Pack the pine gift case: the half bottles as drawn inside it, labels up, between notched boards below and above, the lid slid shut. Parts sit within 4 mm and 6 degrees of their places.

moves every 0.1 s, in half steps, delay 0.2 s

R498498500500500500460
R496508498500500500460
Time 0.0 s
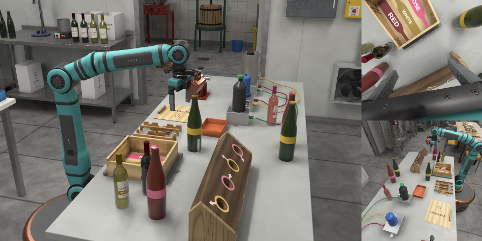C524 R502654633500600500557500582110

R492522492500500500460
R482552483500500500460
R471584473500500500470
R459614465
R449634463
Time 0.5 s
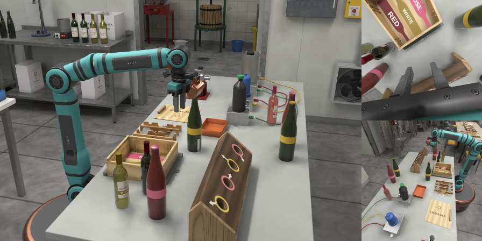C524 R500662631500600500557500582030

R441636466
R441630470
R449604477
R462574485
R476542493
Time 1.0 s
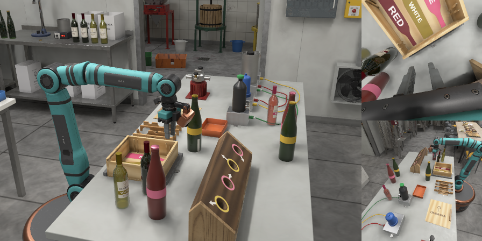C524 R488691623500600500557500582030

hold
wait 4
R498496502
R496496502
hold
hold
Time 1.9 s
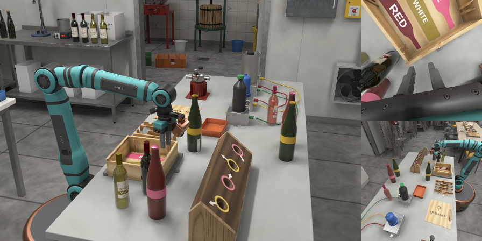C524 R485696623500600500557500582030

hold
hold
B498502502
B491508507
B482516515
B473525523
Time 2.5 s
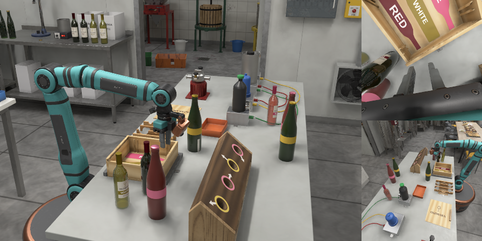C524 R485696625500600500556500583030

B465532530
B458537535
B452541539
B449544542
B447546543
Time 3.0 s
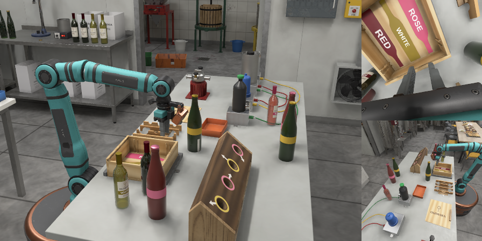C524 R482696662500600500547500588030

R500498500 B448545543
B450544542
B454540539
B459536534
B467529528
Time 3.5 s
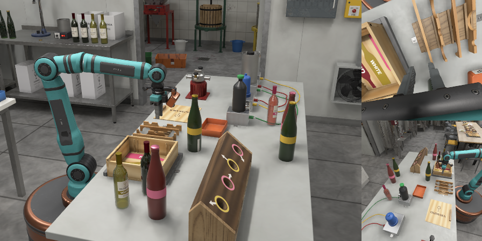C524 R472696712500600500533500594030

B475522521
B484514514
B493507506
hold
hold
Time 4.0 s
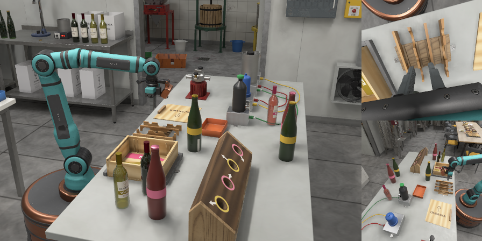C524 R465696734500600500526500596030

hold
hold
R492510496
R486528490
R475554481
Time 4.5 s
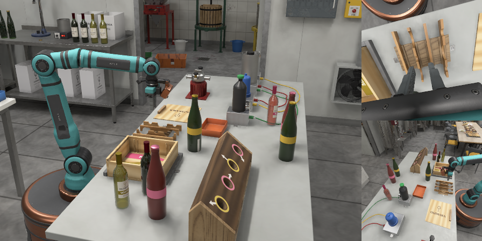C524 R465696734500600500527500596030

R467570477
R467568477
R474550485500500498500
R484526490
hold
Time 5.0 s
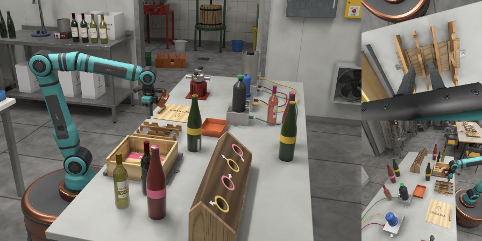C524 R459710729500600500527500596030

hold
hold
R500508500
R500524500
R504550500
R504570500
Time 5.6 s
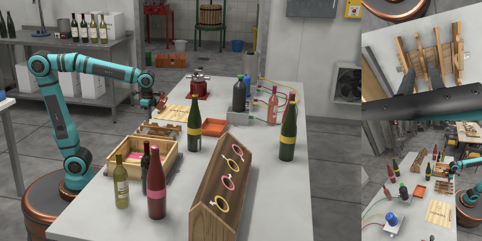C524 R459712729500600500527500596030

R504582500
R502578500
R500562500
R498544500
R498522500
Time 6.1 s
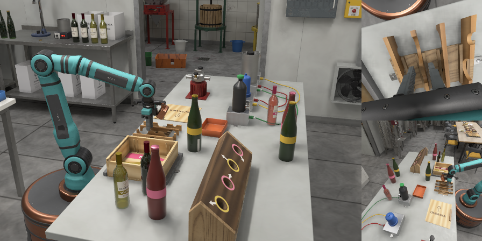C524 R460728729500600500527500596030

hold
hold
R498498500500500500470
hold
hold
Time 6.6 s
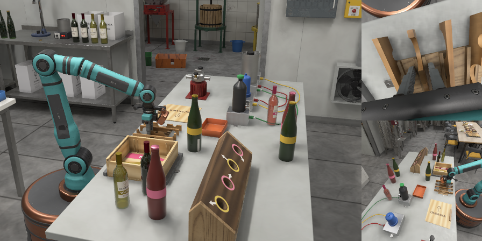C524 R460732729500600500527500596030

hold
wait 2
R498480500
R498460500
R498420498500502500500
R498390492500508500500
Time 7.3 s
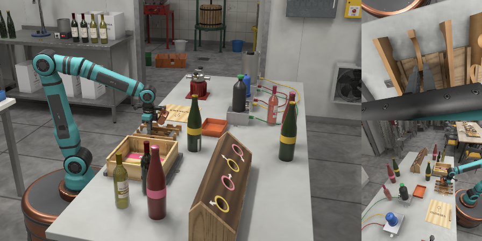C524 R460731729500600500527500596008

R493370468500526500500
R486374440500544500500
R482394414500562502500
R479418401498572502500
R477444393498576502500
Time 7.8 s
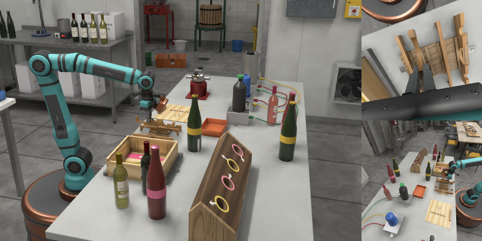C524 R458707722501600501543499590008

R475462389498576502500
R473478387498576500500
R471488385498576500500
R467498383498576500500
R463504381498578502500
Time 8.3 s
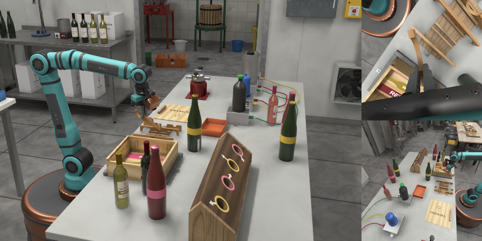C524 R454696698500600501585500552008

R457510379498578502500
R453516381498576502500
R451528391498568500500
R455540407498558500500
R466548439498540500500
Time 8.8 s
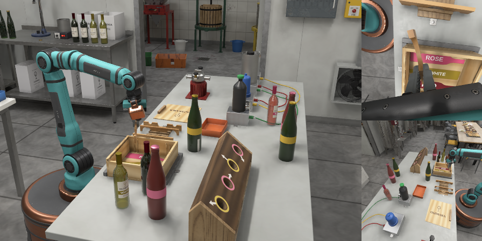C524 R445698672500600501600500496008

R481546467498522502500
R492532490
hold
hold
hold
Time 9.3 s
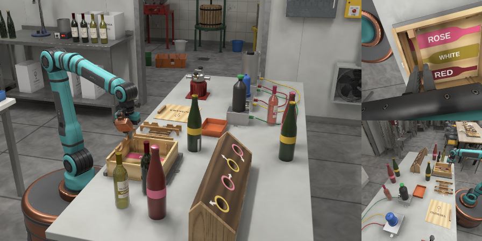C524 R440707662500600500596501473008

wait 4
R500500500
hold
hold
R498498502
hold
hold
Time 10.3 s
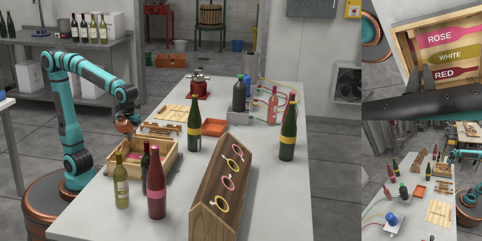C524 R440707662500600500596501473008

R498506502
R498514502498500498500
R498520502
R500518504
R500514506
R500512508
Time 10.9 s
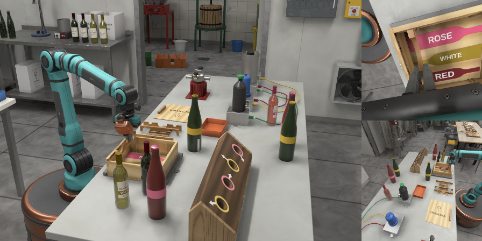C524 R440710662500600499596500473008

R500510506
R500510504
R498516502
R498524502
R498540500
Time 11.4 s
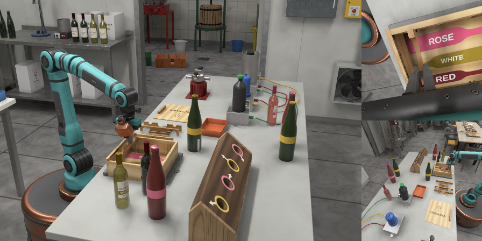C524 R440714663500600499596500473008

R498552500
R498562500
R498562500
R498554502
R498540502
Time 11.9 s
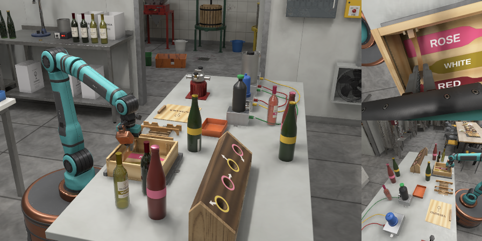C524 R440725663500600500596500473008

R498526502
R498516500
hold
hold
hold
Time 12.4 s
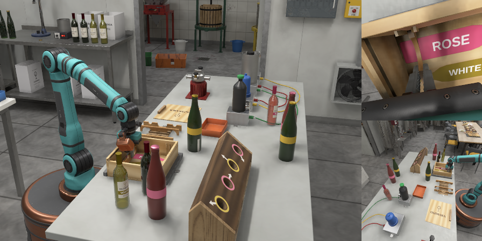C524 R440732663500600500596500473008

R500500502500500500513
hold
hold
hold
R498488500
R498474500
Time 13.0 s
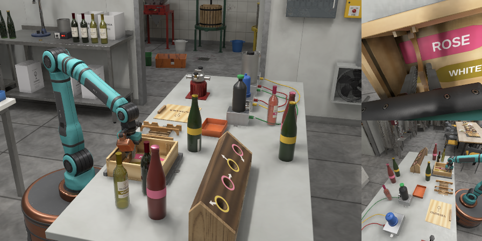C524 R440732663500600500596500473021

R498444500
R498412502
R500388504500498500500
R504384510500496500500
R521400529500484500500
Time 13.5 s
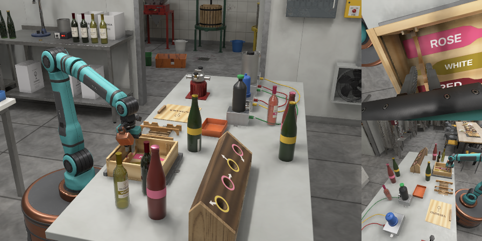C524 R440719663500600499596499473021

R546424561500466500500
R565452596500448500500
R575476622500436500500
R574494638502430500500
R568504646502428500500
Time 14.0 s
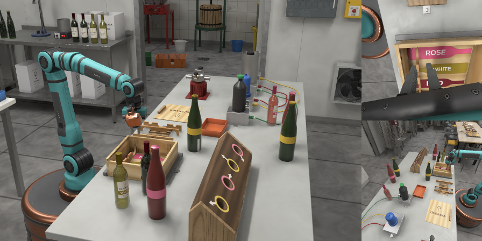C524 R450703677500600499600500501021

R560510650502426500509
R550514655502426498500
R540514657502426498500
R530514659502428500500
R519514662502428500500
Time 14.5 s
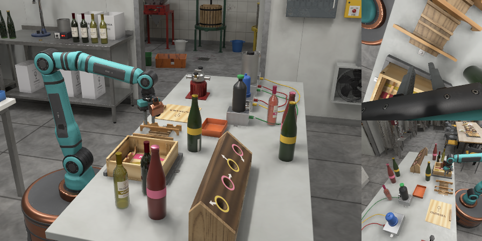C524 R464705710500600499584500554030

R509516662502428500500
R498514658504430500500
R492514646504434500500
R487510620504446500500
R486508586502460500500
